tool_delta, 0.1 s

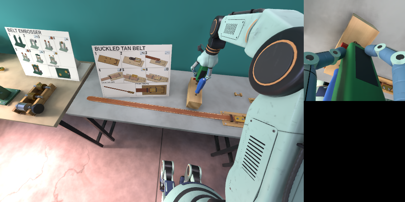R 274 466 472, 0 100 -1, 97 0 -24, 39, tips 0 -23 145, 25 13 146, -27 14 146. Base. Head 9 57. Camera 607, 0 84 54, 100 0 0

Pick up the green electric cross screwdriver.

R500500499500500500484t500524488i468483481m533483481
